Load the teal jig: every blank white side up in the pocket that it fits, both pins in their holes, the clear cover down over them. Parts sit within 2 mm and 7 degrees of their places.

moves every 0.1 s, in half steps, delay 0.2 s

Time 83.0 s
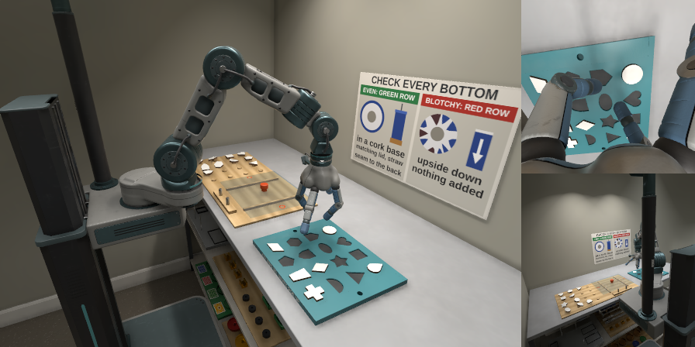C523 R532616453502600500597498476032t500475658i624500638m500525657r376500638e474512444

R396496629500422503500
R397498631500422503500
R397500631500422503500
R396500629501422502500
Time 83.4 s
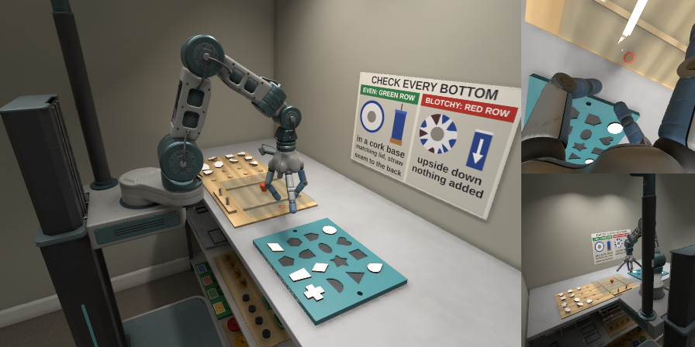C523 R513616476501600499597499525032t500475658i624500638m500525657r376500638e461507451

R396500629501422502500
R395502628500422503500
R395502628500422503500
R394504626501424502500
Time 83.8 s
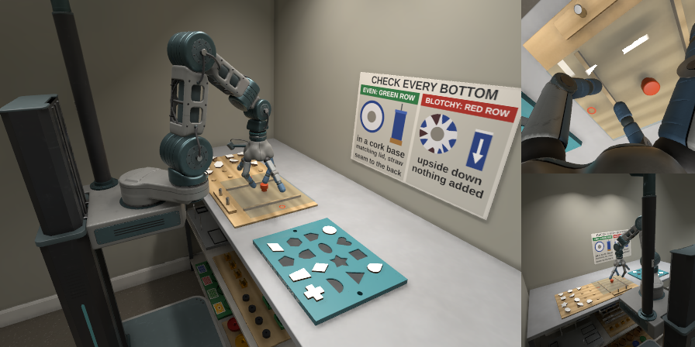C523 R491616503501600500568500573032t500475658i624500638m500525657r376500638e455505460

R394504623501424502500
R393506622501422502500
R391506623501422502500
R391508620501424502500
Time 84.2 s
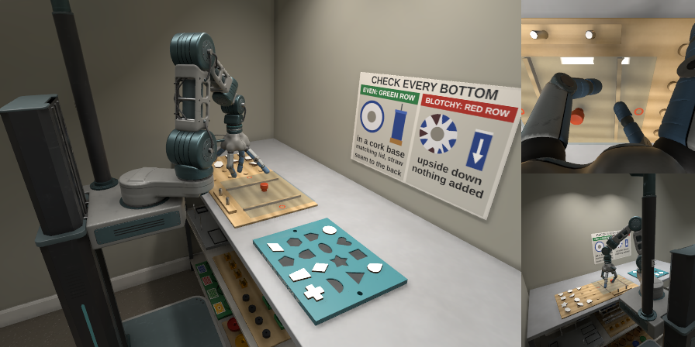C523 R465617532501600500510500599032t500475658i624500638m500525657r376500638e453506475

R393508619500426500500
R403510609500432500500
R419510591501442502500e473526575
R442510565501456502500e478520553
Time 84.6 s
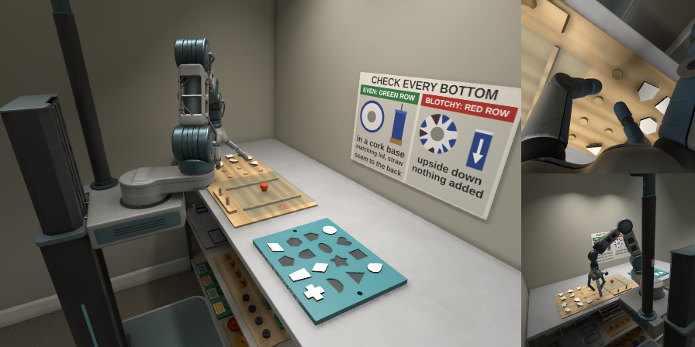C523 R443619556501600499459501591032t500475658i624500638m500526657r376500638e446509497

R466506537503474500500e485514532
R482504522503486500500
hold
hold
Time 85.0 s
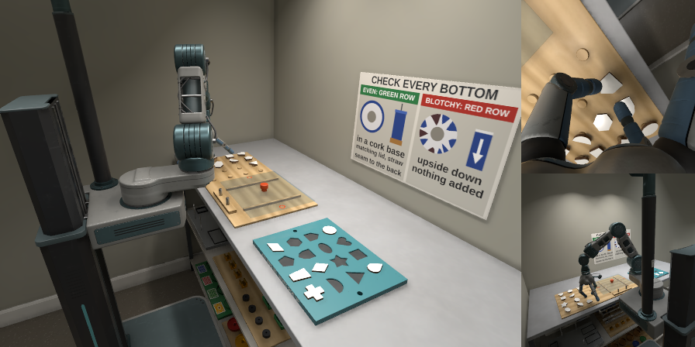C523 R436620564500600500443500582032t500475658i624500638m500526657r376500638e443513506

hold
hold
R502516499
R502532499
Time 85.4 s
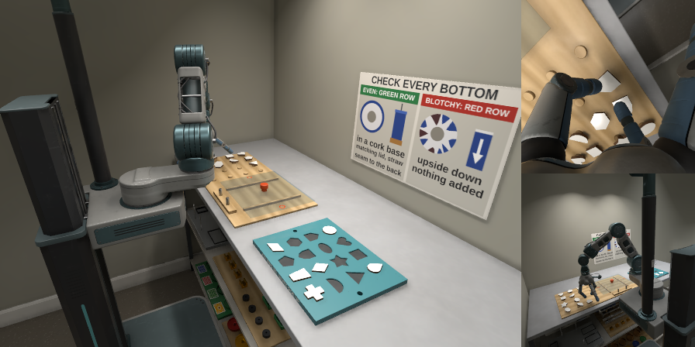C523 R436620564500600500443500582032t500475658i624500638m500526657r376500638e443513505

R502540499
R500538500498502501500
R500530500
R500518500
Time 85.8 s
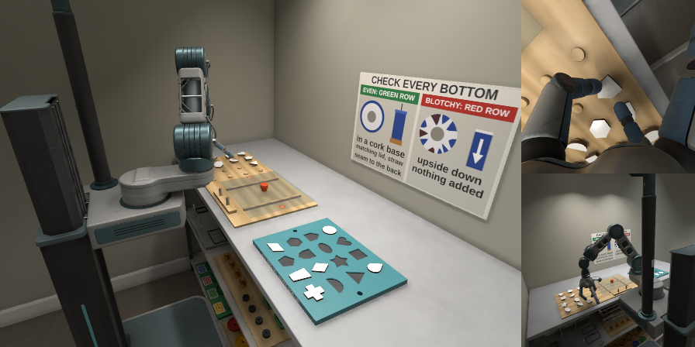C523 R436628564500600500444500583032t500475658i624500638m500526657r376500638e443515510

R502510499
hold
R500502500
Rt500505500m500495500
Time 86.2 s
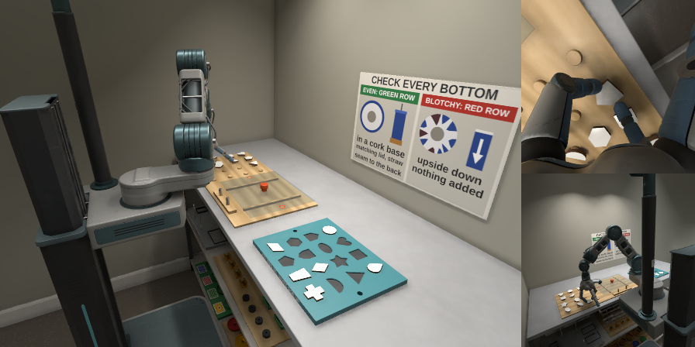C523 R436630564500600499444500583032t500475658i624500638m500526657r376500638e442516511

hold
Rt500506500m500495500
Rt500506500m500495500
Rt500506500m500495500
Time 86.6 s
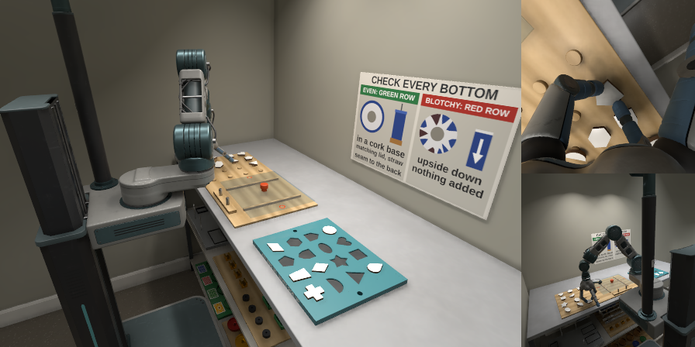C523 R436630564500600499444500583022t500480658i624500638m500521658r376500638e442516511

Rt500506500m500495500
Rt500501500m500498500
Rt500504497i499500501m500494497r501500501
Rt500508495i496500504m500488493r505500505
Rt500511494i493500506m500484491r507500506
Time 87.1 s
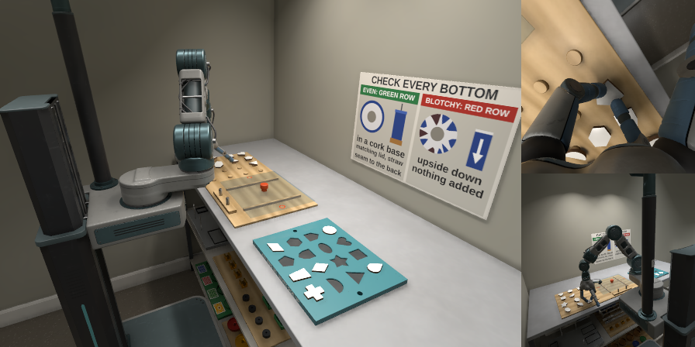C523 R436630564500600500444500583016t500484658i624500638m500519658r376500638e442516511

R500500500
R500486500i493500505r507500505
R500472500i493500505r507500505
R500464500i493500505r507500505
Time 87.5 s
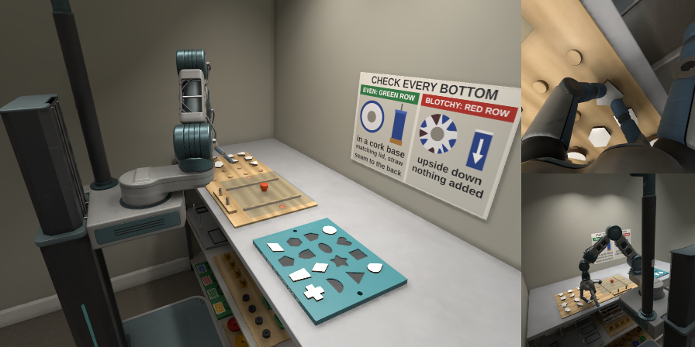C523 R436630564500600499444500583016t500484658i618500643m500519658r383500644e442516511

R500468500i493500505r507500505
R500480500i493500505r507500505
Ri493500504r507500504
R500498500i493500504r507500504
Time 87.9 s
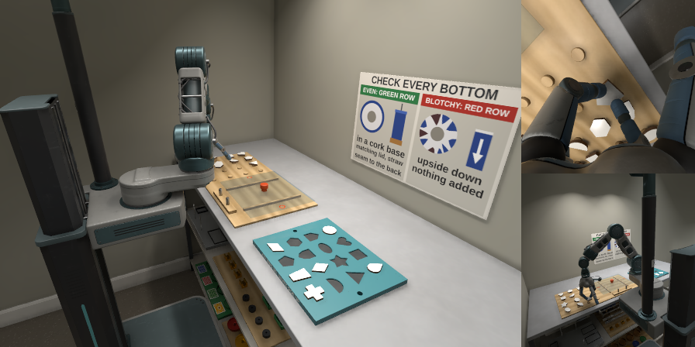C523 R436623564500600500444500583016t500484658i610500649m500519658r391500649e443514507

Ri493500504
Ri492500504r505500503
R502496499
R505486496
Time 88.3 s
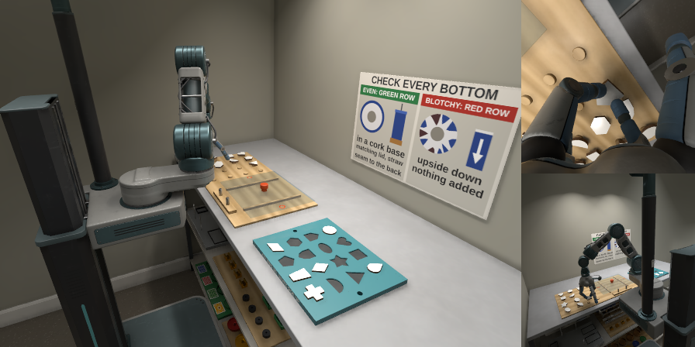C523 R436623564500600499444500583016t500484658i601500654m500519658r398500654e443514507

R518476481
R539468456500502500500
R565470430
R587478404500504500500
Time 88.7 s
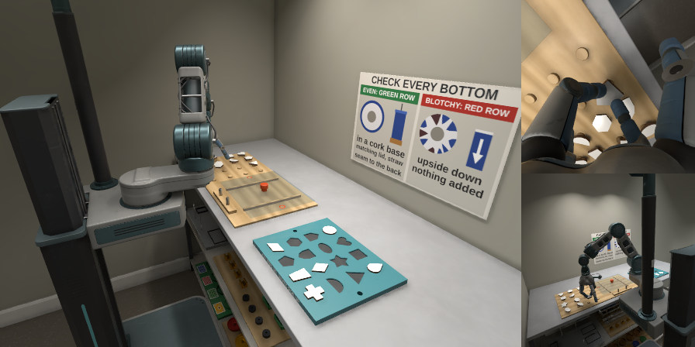C523 R439619561500600500444500583016t500484658i597500656m500519658r401500656e445511501

R602488388500504500500
R605494378500504500500
R605498375499504498500
R604500373499504498500
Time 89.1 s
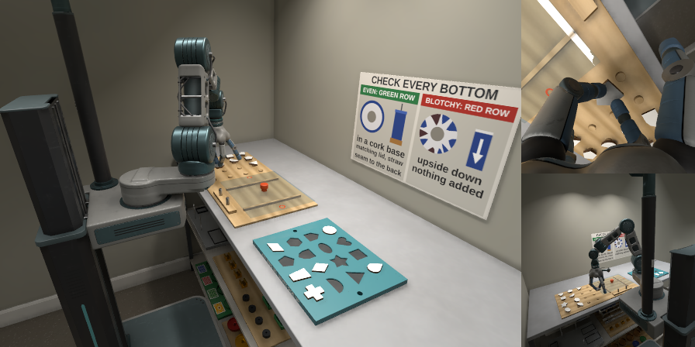C523 R460615537499600501446499584016t500484658i597500656m500519658r401500656e451507480

R601502373497504500500
R600502372497504500500
R598502370499506498500
R597502368
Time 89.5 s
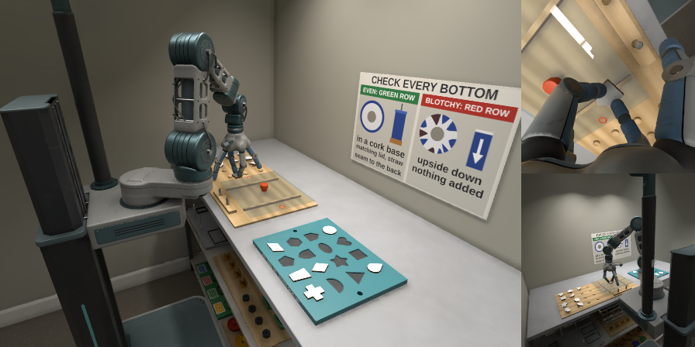C523 R482616511500600500449500586016t500484658i597500656m500519658r401500656e454506462

R597506368499504498500
R600508372499504498500
R600512372499504498500
R600516372499504498500e549520458
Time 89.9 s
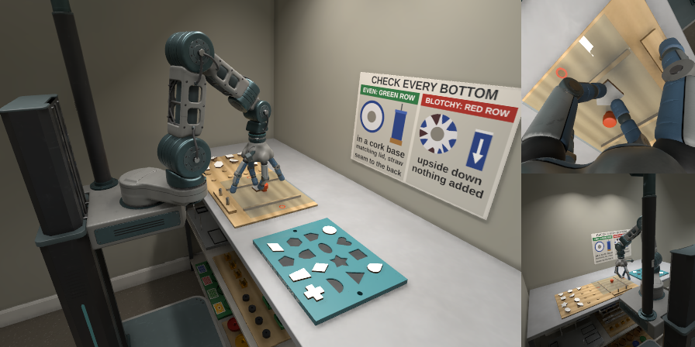C523 R503617483500600500451500587016t500484658i597500656m500519658r401500656e457506451

R599520374499504498500
R597524378499504498500
R589526393499504498500
R574528413499504498500
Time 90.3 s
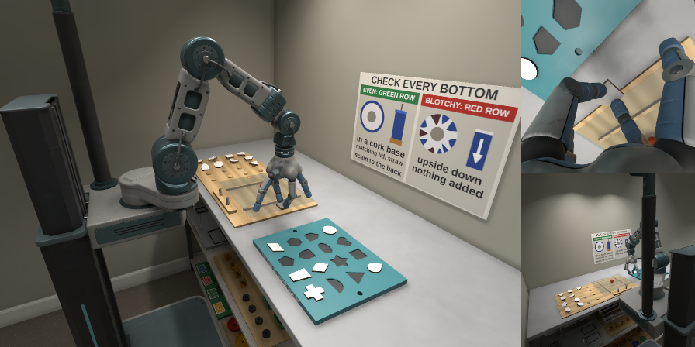C523 R521620459499600500454499589016t500484658i597500656m500519658r401500656e469511443

R554526436
R532520464
R517510486
hold
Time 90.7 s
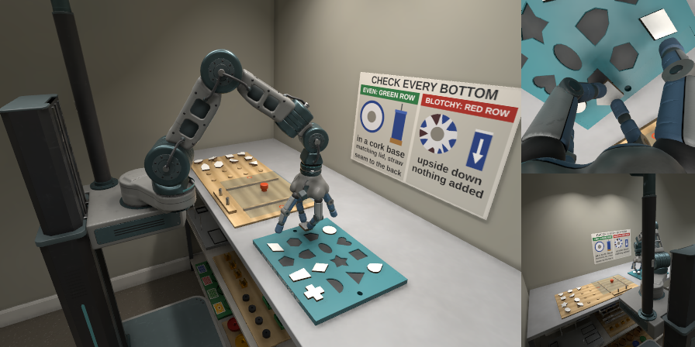C523 R535626442499600500456499590016t500484658i597500656m500519658r401500656e478517437

R501500502
hold
hold
hold
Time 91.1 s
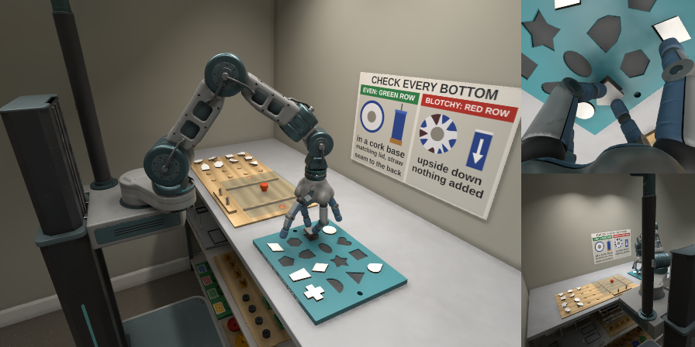C523 R536626441500600500456500590016t500484658i597500656m500519658r401500656e479517437

hold
R501500502
hold
R501500502
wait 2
R500510500
R501522502502502499500
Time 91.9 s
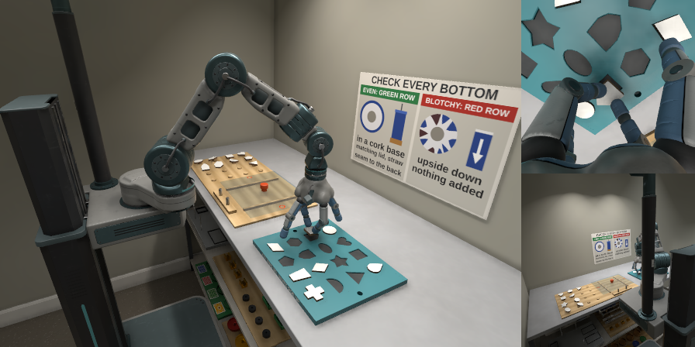C523 R536627441500600500456500590016t500484658i597500656m500519658r401500656e479518438

R501524502
R500518500500500500500
R499512498
R500508500
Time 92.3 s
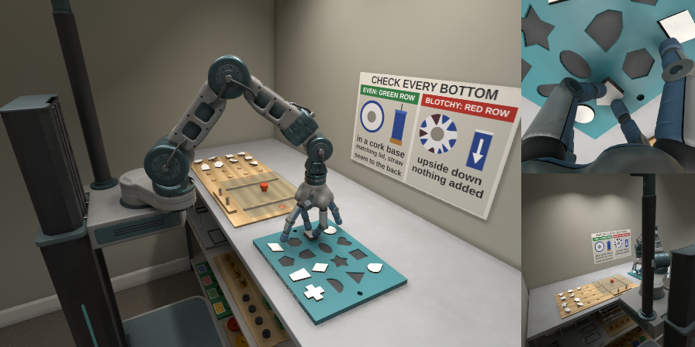C523 R537631442500600500456500590016t500484658i597500656m500519658r401500656e481519438

R500506500
hold
hold
R500504500t500510495i503500499m500485493r497500498
